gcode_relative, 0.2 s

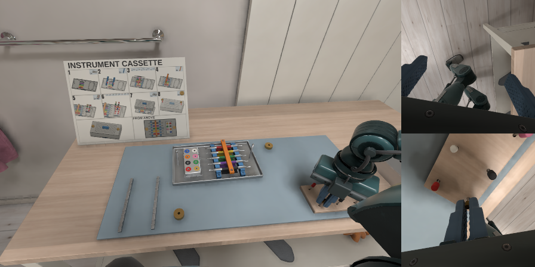R 234 -416 870, 0 0 -100, -86 -51 0, 6. L 287 423 982, 0 1 -100, 79 -62 0, 110. Base. Camera 109 -30 1311, 71 -27 -65, -35 -94 0

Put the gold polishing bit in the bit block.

T1 G91 G1 X0.0 Y0.0 Z6.8 A0.0 B0.0 C0.0 S0.0
